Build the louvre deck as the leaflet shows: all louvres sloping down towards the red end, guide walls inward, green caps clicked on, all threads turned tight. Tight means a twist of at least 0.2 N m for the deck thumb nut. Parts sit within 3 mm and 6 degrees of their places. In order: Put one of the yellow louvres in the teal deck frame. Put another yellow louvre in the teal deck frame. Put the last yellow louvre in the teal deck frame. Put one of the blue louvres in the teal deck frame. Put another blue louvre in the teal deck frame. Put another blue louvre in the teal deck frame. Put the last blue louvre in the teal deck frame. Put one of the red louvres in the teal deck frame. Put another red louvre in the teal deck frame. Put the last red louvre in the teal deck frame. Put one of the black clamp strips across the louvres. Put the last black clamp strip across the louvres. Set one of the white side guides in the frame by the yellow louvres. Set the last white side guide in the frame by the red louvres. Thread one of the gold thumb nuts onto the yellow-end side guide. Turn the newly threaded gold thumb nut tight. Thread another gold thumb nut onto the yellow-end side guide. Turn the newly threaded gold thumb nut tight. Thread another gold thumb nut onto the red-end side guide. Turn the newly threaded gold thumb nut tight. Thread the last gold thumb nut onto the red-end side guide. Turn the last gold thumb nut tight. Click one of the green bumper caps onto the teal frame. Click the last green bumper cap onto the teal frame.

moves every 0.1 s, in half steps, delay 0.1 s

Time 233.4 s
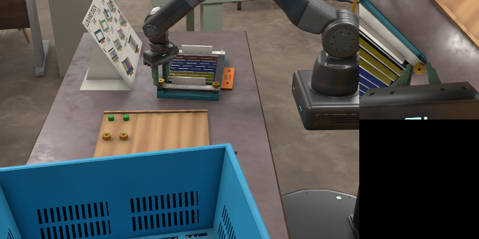C532 R483729673500600500427500432033e539601645

hold
R501500498500508500500
R501500498500546500500
R501500498500588500500
R501500498500610500500
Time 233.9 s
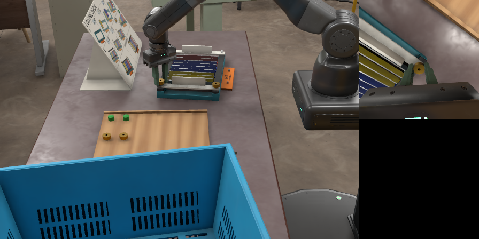C532 R483729673500600500413500450025e538601645

R503500500500614500500
R503500500500614500500
R503500500500614500500
R503500500500614500500
R503500500500614500500
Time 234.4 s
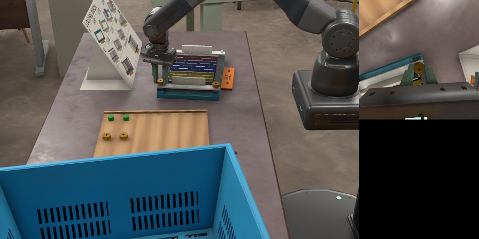C532 R483729673500600500413500549024e539601645

R503500500500616500500
R503500500500616500500
R503500500500614500500
R503500500500614500500
R503500500500614500500
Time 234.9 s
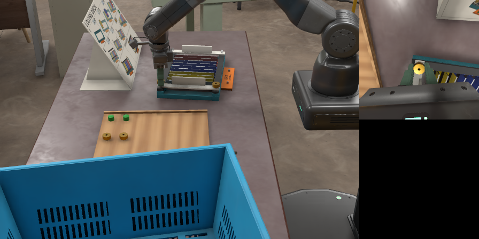C532 R483729673500600500499500600024e539601645

R504500498500614500500
R504500498500614500500
R504500498500614500500
R504500498500614500500
R502500497500614500500
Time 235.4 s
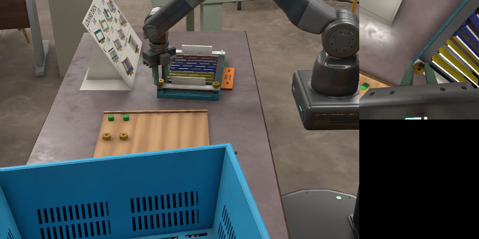C532 R483729673500600501586500551024e538601645

R502500497499614502500
R502500497499614502500
R501500498500616500500
R501500498500616500500
R501500498500614500500
